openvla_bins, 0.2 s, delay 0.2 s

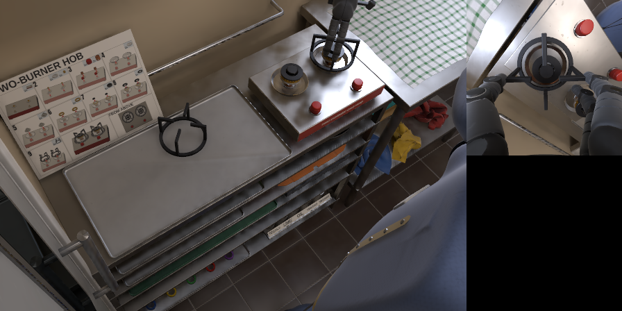R 326 -383 1494, -4 53 85, -26 81 -52, 136, tips 0 -83 177, 15 84 178, -15 68 181. Base. Camera 1229, 4 -53 -85

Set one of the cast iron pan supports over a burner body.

127 131 130 128 127 131 203 128 128 128 128 128 128 128 128 128 128 128 128
